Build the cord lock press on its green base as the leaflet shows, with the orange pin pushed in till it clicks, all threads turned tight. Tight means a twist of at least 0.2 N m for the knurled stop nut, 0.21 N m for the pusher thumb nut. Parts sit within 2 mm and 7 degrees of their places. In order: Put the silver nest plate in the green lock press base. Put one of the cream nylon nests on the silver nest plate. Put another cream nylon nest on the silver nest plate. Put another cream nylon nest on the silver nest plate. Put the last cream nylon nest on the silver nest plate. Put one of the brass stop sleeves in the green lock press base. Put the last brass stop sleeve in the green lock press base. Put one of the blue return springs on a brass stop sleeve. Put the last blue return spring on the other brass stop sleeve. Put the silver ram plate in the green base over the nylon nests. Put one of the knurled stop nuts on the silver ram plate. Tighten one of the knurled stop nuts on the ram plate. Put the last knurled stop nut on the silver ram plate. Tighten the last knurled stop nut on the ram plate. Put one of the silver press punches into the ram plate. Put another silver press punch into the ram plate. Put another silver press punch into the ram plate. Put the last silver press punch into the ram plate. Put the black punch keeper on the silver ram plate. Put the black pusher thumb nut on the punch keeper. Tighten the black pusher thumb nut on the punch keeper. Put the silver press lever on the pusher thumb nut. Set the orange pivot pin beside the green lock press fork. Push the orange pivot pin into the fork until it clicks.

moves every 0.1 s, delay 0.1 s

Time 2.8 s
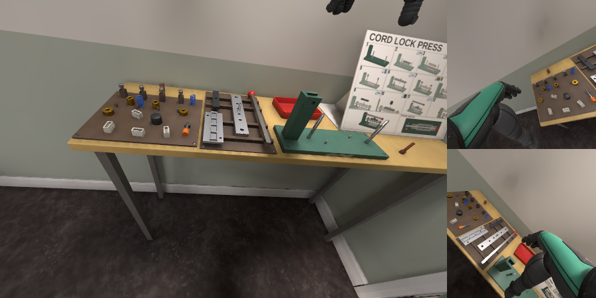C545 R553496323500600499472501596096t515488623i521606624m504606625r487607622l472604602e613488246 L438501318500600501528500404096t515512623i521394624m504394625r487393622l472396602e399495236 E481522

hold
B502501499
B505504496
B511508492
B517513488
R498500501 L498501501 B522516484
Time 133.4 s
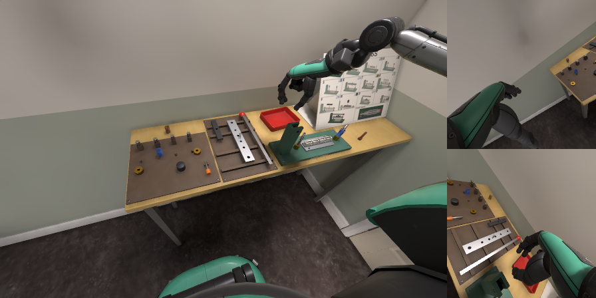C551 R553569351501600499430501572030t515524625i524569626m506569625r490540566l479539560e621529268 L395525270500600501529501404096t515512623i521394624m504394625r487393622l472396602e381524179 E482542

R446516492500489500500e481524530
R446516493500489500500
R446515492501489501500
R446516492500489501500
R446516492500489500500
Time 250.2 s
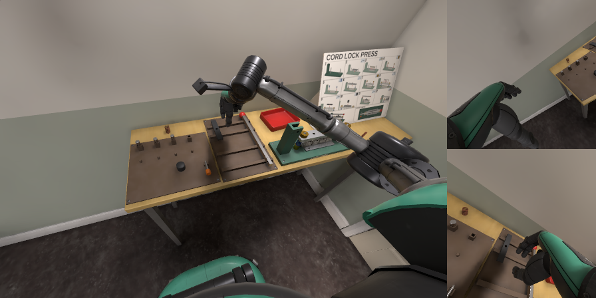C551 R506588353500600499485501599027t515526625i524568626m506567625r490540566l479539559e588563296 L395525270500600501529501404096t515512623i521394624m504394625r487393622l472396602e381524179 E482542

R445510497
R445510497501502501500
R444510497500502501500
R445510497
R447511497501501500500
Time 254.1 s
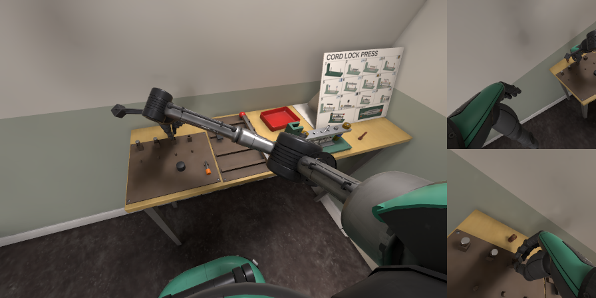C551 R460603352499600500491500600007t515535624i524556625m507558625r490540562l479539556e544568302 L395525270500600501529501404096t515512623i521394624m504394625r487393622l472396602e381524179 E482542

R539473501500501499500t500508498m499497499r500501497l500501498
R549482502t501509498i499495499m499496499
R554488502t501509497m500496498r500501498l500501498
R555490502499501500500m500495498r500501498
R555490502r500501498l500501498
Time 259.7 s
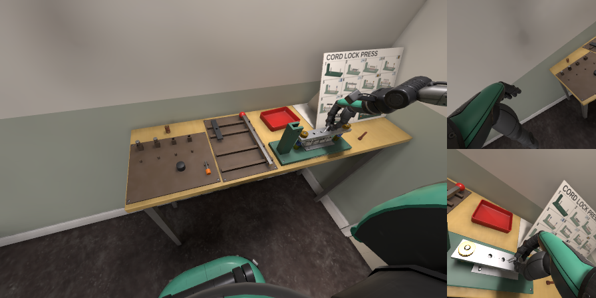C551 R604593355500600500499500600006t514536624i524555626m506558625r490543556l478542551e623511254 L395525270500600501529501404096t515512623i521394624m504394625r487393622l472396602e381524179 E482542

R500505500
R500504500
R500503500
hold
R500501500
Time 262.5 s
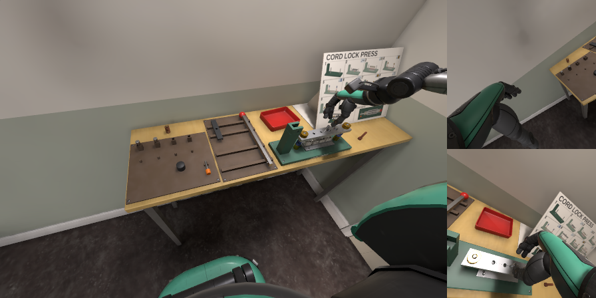C551 R597584354500600500499500600026t515526624i524567626m506567626r490540566l479539559e622509253 L395525270500600501529501404096t515512623i521394624m504394625r487393622l472396602e380524179 E482542

R445489497
R445490497
R445493496499499501500
R445497496
R444501497500498500500
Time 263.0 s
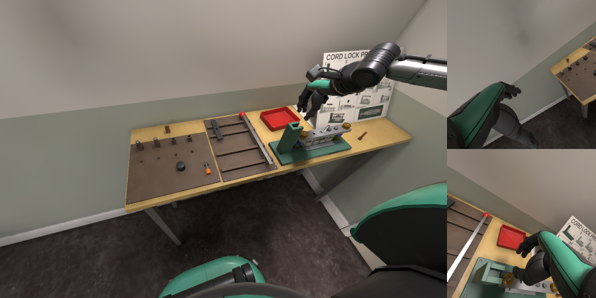C551 R570578353500600500498500600026t515526624i524567626m506567626r490540566l478539560e623519261 L395525270500600501529501404096t515512623i521394624m504394625r487393622l472396602e381524179 E482542

R445504497
R445507497500499500500e472560537
R445508497
R444508496500499500500
R444509496
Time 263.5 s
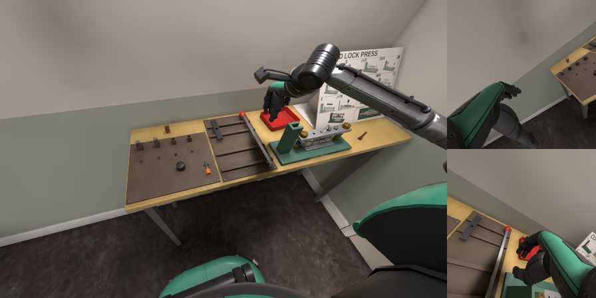C551 R541580352500600500496500600026t515526624i524567626m506567626r490540566l478539560e612549280 L395525270500600501529501404096t515512623i521394624m504394625r487393622l472396602e380524179 E482542

R444510496500499500500
R445510496
R445509496500499500500
R445509497e455512520
R445509497501499500500
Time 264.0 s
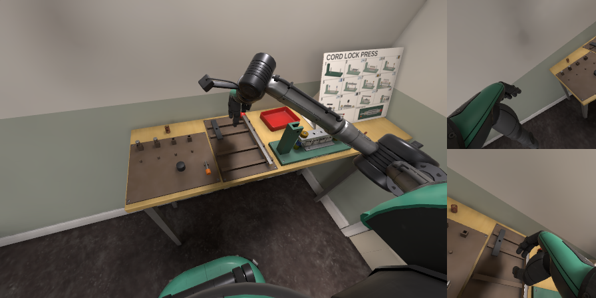C551 R512585350500600500495500600026t515526624i524567626m506567626r490540566l478539560e588564295 L395525270500600501529501404096t515512623i521394624m504394625r487393622l472396602e381524179 E482542

R445509496501498500500
R445509496
R446509496
R446509497
R445509497500499501500e453498504
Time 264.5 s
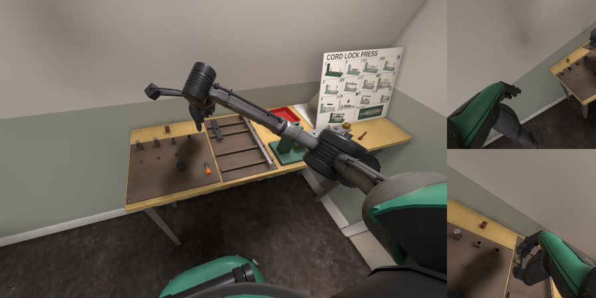C551 R483590349501600500493500600026t515526624i524567626m506567626r490540566l478539560e563567302 L395525270500600501529501404096t515512623i521394624m504394625r487393622l472396602e381524179 E482542

R445509497e454495502
R446509497
R448510496501499501500
R454512497
R468516498
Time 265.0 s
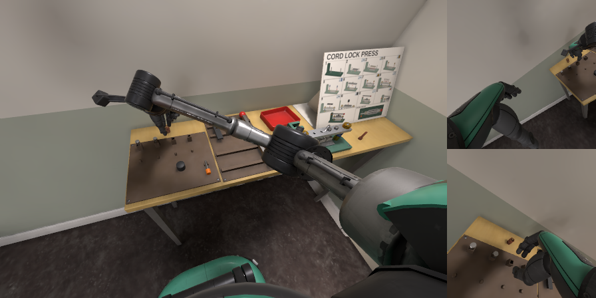C552 R455594348500600500491500600026t515526624i524567626m506567626r490540566l478539560e538565302 L395524270500600501529501404096t515512623i521394624m504394625r487393622l472396602e381524179 E482542

R482516499
R494514500
R499509501
R501505501
hold
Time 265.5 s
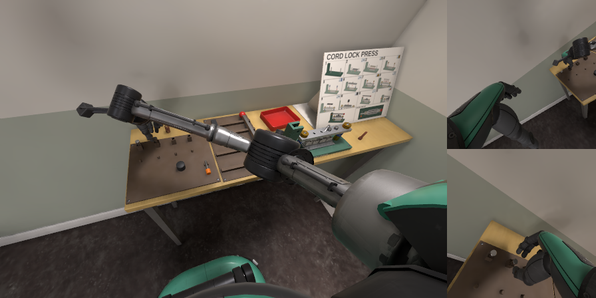C551 R445601347500600501491499600026t515526624i524567626m506567626r490540566l478539560e530565300 L395524270500600501529501404096t515512623i521394624m504394625r487393622l472396602e380524179 E482542

hold
hold
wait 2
R501504501
R501508501500499500500
R501510501
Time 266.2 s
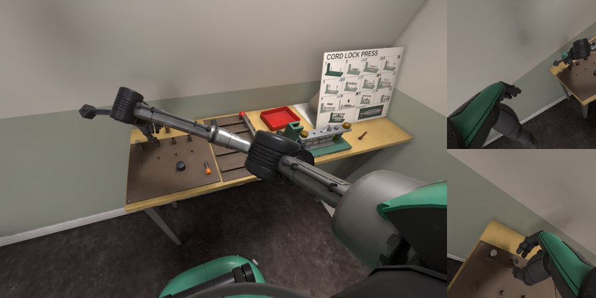C551 R445603348500600501491499600026t515526624i524567626m506567626r490540566l478539560e530566299 L395524270500600501529501404096t515512623i521394624m504394625r487393622l472396602e381524179 E482542

R500509501
R500507500
R500504500
R500502500
hold
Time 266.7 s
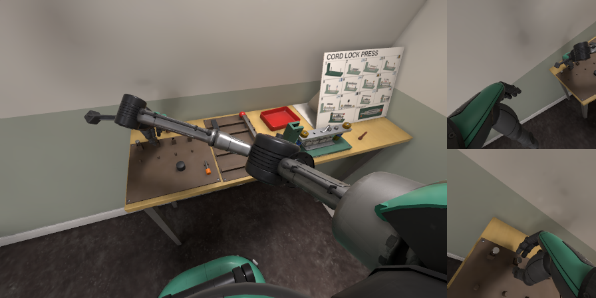C551 R445607348500600501490499600026t515526624i524567626m506567626r490540566l478539560e530567299 L395524270500600501529501404096t515512623i521394624m504394625r487393622l472396602e381524179 E482542

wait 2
Rt500505500i500494500m500494500
hold
Rt500505500i500493500m500494500
Rt500504500i500493500m500494500
Rt500504500i500493500m500494500
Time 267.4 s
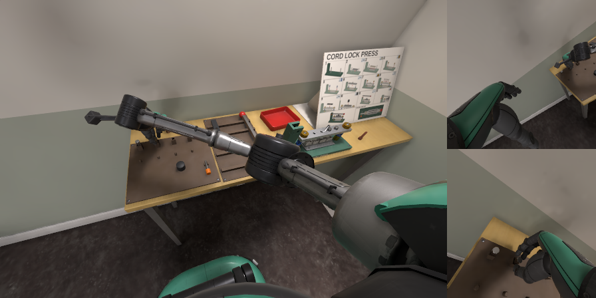C551 R445607348500600501490499600015t515531624i524561626m506561626r490540566l478539560e530567299 L395524270500600501529501404096t515512623i521394624m504394625r487393622l472396602e381524179 E482542

Rt500504500i500493499m500494499
Rt500500499i500497499m500494499
Rt500503499i499497499m500499499
Rt501508498i499496499m500499499r500500499l500500499
Rt501510498i499495499m500498499r500500497l501500497
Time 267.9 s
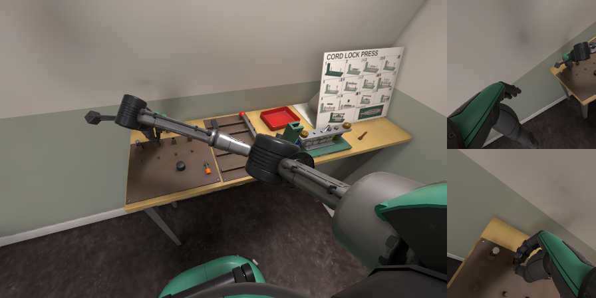C551 R445607348500600501490499600008t515532624i524555626m506555626r490540566l478539560e530567299 L395524270500600501529501404096t515512623i521394624m504394625r487393622l472396602e381524179 E482542

R500491499t501508498
R500477500r500500497l501501497e499489506
R509467501m500497498r500500497
R525467501499498500500i498495498l500500498
R540474502499496499500r500500497l500500498
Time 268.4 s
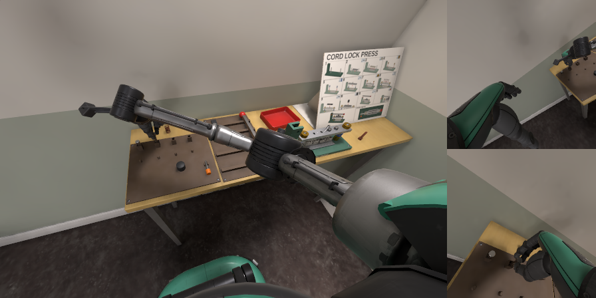C551 R446599348499600501490499600006t515534624i525555626m506555625r491540562l479540556e532564301 L395525270500600501529501404096t515512623i521394624m504394625r487393622l472396602e381524179 E482542

R551483503499496499500t501508498i498494498m500497499
R556490503499496500500t501509498r499501498l500501498
R557492502500495500500m500496499r499501498e556503502
R557491502500495499500t501509497l500501498
R557491502499495499500r500501498
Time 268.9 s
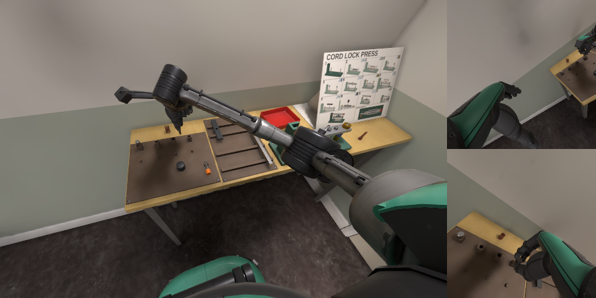C551 R471590349499600501483499599006t515534625i524555626m507555625r490541558l479540553e556567303 L395525270500600501529501404096t515512623i521394624m504394625r487393622l472396602e381524179 E482542

R557491503499495500500
R557491503499495500500
R557492503499495499500r500502499l500501499
R556492502499495499500e552484482
R556491503500496500500t501508498m499497498
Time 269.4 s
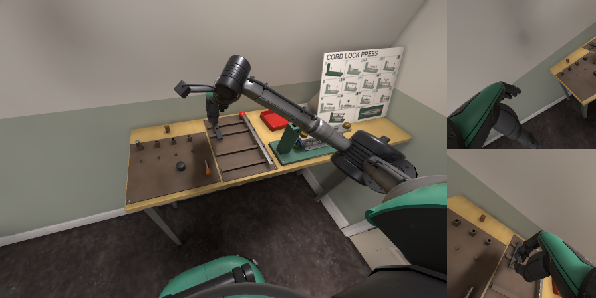C551 R501586350500600500474500597006t515534624i524555626m507555626r490542556l478541551e583564297 L395525270500600501529501404096t515512623i521394624m504394625r487393622l472396602e381524179 E482542

R556490503500496500500t501507499i499495498r500500501l500500501
R556491502499495500500m500498499
R556491503499495500500t501507498l501499502
R556491503500496500500t501508497r500499501
R556491503500496500500t501509497i499494498m500497498l501500500
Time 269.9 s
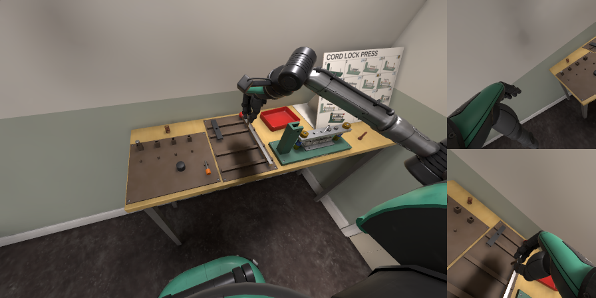C551 R530581351500600500466500594006t515534625i524555626m506555625r490543557l478541552e609552283 L395525270500600501529501404096t515512623i521394624m504394625r487393622l472396602e381524179 E482542

R556492502499496500500
R556493503499495500500r499501499
R556495503500495500500l500500499e513439465
R556497503500495500500i498494498r500501498
R557499503500495500500
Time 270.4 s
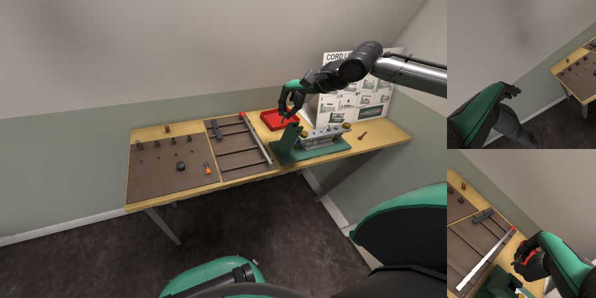C551 R559578352500600499458500591006t515534624i525555626m507555625r490543557l479541552e622522264 L395525270500600501529501404096t515512623i521394624m504394625r487393622l472396602e380524179 E482542

R557502503500496500500
R557504503500496500500
R555505503500496500500
R545509502500497500500
R531514501500497499500
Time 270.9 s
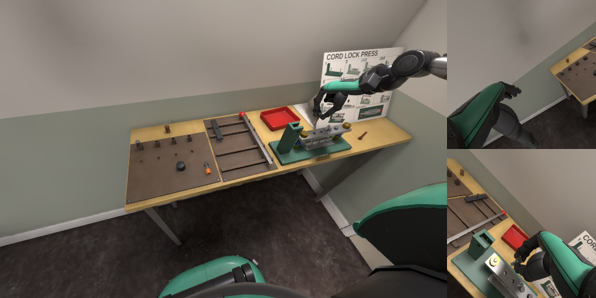C551 R588579353500600500452500587006t515534624i524555626m507555625r490543556l478541551e623512254 L395525270500600501529501404096t515512623i521394624m504394625r487393622l472396602e380524179 E482542

R516515500
R506512500
R501507500
hold
R500501500
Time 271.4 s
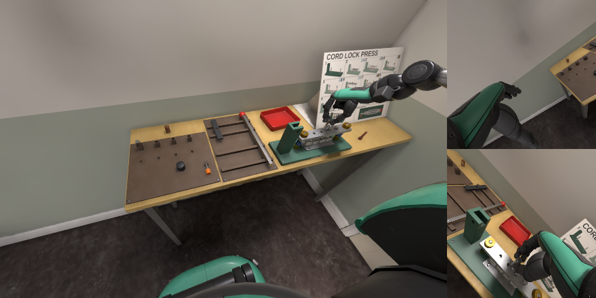C551 R597585353500600500449500586006t515534624i524555626m507555625r490543556l478541551e624514253 L395524270500600501529501404096t515512623i521394624m504394625r487393622l472396602e381524179 E482542

hold
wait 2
R499501499
R499503498500500501500
R499505498
R499504499
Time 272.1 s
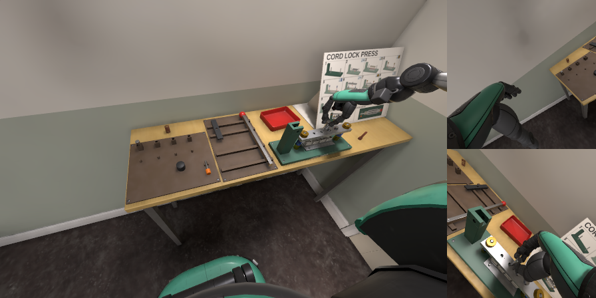C551 R597587353500600500449500586006t515534624i524555626m507555625r490543556l478541551e624514254 L395525270500600501529501404096t515512623i521394624m504394625r487393622l472396602e381524179 E482542

R499503499t502509497m499497499
R500502500
R500502500
R500502500
hold
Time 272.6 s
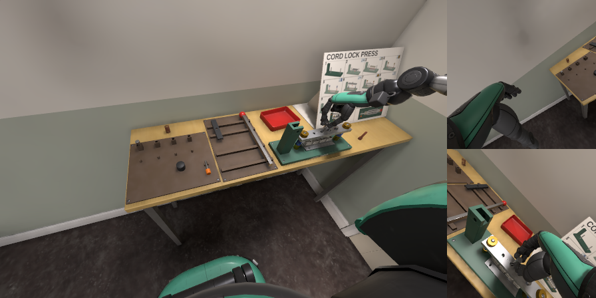C551 R597588352499600500449500586005t516535624i524555626m506555625r490543556l478541551e624515254 L395525270500600501529501404096t515512623i521394624m504394625r487393622l472396602e380524179 E482542

R500501500
R500501500
R500502499
R500503499
R500504500
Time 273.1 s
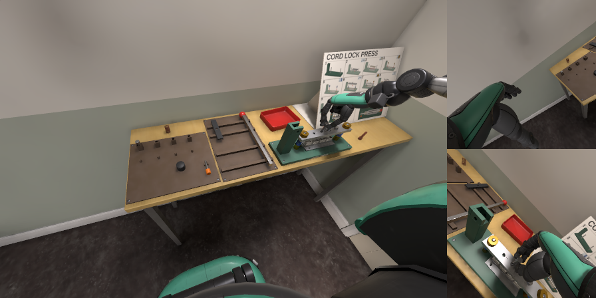C551 R597589352499600500449500586005t516535624i524555626m506555625r490543556l478541551e624515254 L395525270500600501529501404096t515512623i521394624m504394625r487393622l472396602e381524179 E482542

R500504500
R500504500
R500504500
R500505500
R501505500t500508498i498493497
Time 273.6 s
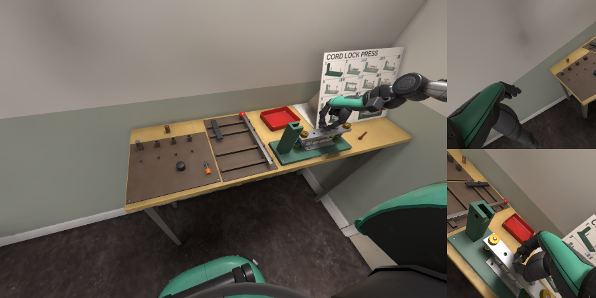C551 R597591352499600500449500586005t516535624i524555626m506555625r490543556l478541551e624515255 L395525270500600501529501404096t515512623i521394624m504394625r487393622l472396602e380524179 E482542

R501504500
R500504500
R500505500
R500505500
R500504500
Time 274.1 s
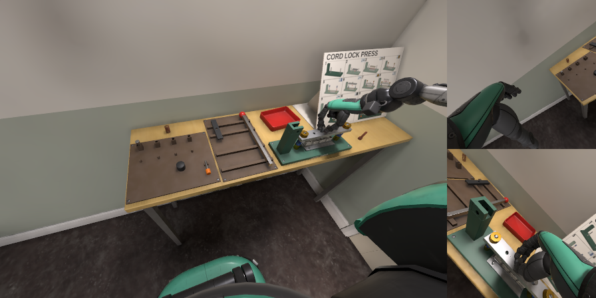C551 R597594352499600500449500586005t515534624i524554626m506555625r490543556l478541551e624516255 L395525270500600501529501404096t515512623i521394624m504394625r487393622l472396602e380524179 E482542

hold
R500501500
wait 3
Rt501505499i499496499m500499500
Rt500501500i500499500m500499500
Rt500499500i500501500m500501500
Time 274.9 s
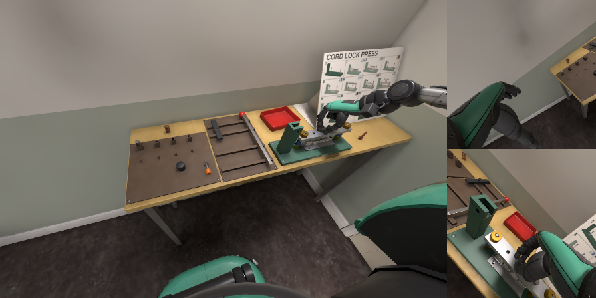C551 R597595352499600500449500586006t515534624i524555626m506555625r490543556l478541551e624517256 L395525270500600501529501404096t515512623i521394624m504394625r487393622l472396602e380524179 E482542

Rt500499500i500502500m500502500
Rt500498500i500502500m500503500
Rt500498500i500503500m500503500
Rt500493500i501512500m500508500r500498502l500499502
Rt500493500i499510500m500509500r500499504l500499503
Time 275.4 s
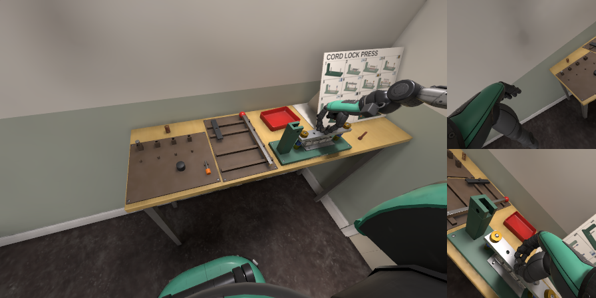C551 R597595352499600500449500586011t515531625i524557626m506558626r490543556l478541551e624517256 L395525270500600501529501404096t515512623i521394624m504394625r487393622l472396602e380524179 E482542

Rt500496500r500497505l501497504
Rr500499506l501499505
hold
Rm501500500r500501503l500500503
R500496500r500500502
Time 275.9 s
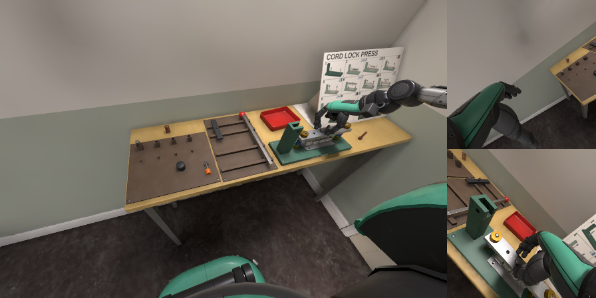C551 R597595352499600500449500586027t515526625i523567626m506567626r490540563l479539557e624517256 L395525270500600501529501404096t515512623i521394624m504394625r487393622l472396602e380524179 E482542

R500485500r500500502l500500502
R494474499
R480469498500502500500
R466471497500503500500
R453478497500503500500
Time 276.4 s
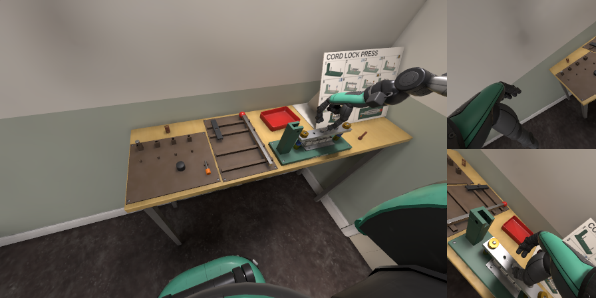C551 R593586352499600500450500587027t515526625i523567626m507567626r490541566l479539560e624514254 L395524270500600501529501404096t515512623i521394624m504394625r487393622l472396602e380524179 E482542

R446484496500504500500
R443488496499504500500
R442491496499504501500
R442496496500505501500
R442500496500505500500
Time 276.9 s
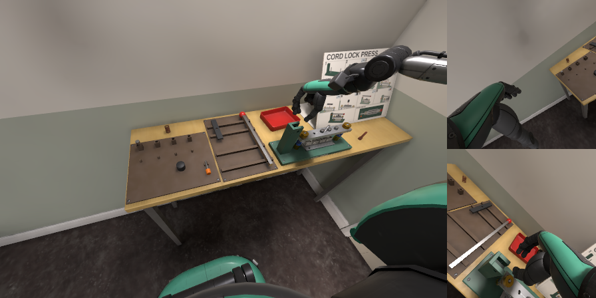C551 R566578351500600499456501590027t515526625i523567626m507567626r490541566l479539560e623515259 L395525270500600501529501404096t515512623i521394624m504394625r487393622l472396602e381524179 E482542

R443504496500505500500t500501500
R444507496501504501500e476574537
R443508497501504500500e468564537
R442508496500504500500
R441508496500504500500
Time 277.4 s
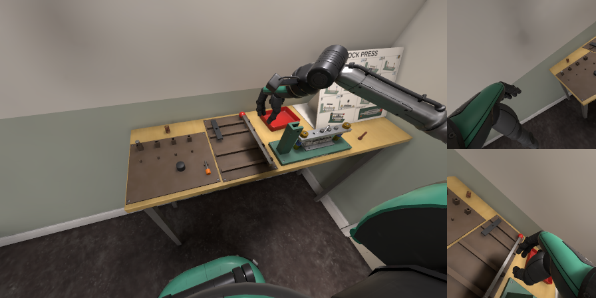C551 R537580349499600500464500593026t515526625i523567626m507567626r490541566l479539560e614547277 L395525270500600501529501404096t515512623i521394624m504394625r487393622l472396602e380524179 E482542

R442509495500504500500
R442509495500504500500
R442508495501504500500
R442508495501504500500
R443509495500504500500
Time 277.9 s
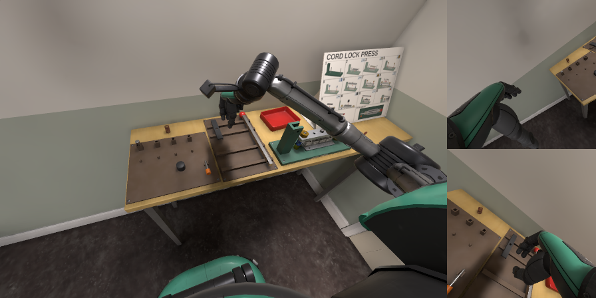C551 R506584348499600500471500596026t515527625i523567626m507567626r490541566l479539560e589565294 L395524270500600501529501404096t515512623i521394624m504394625r487393622l472396602e380524179 E482542

R443509496500504500500
R443509496501505500500e447503512
R443508496501505500500
R443508496501504500500
R443508495500504501500
